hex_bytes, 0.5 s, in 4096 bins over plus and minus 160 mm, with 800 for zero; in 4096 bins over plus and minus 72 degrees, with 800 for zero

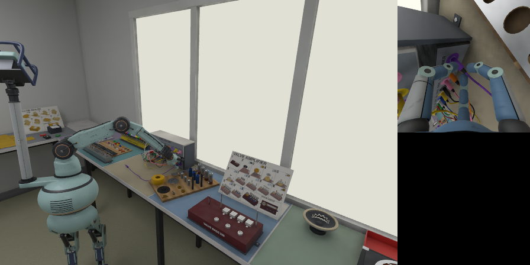R -162 804 1603, 27 73 62, -62 63 -47, 18, tips 0 -21 146, 13 7 145, -13 7 145. Base. Camera 857, 1 31 95, 100 -2 0

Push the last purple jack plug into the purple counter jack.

7B685266F7EA7FE7D1D3B8008008007DF7E68098137EB7F9800800800
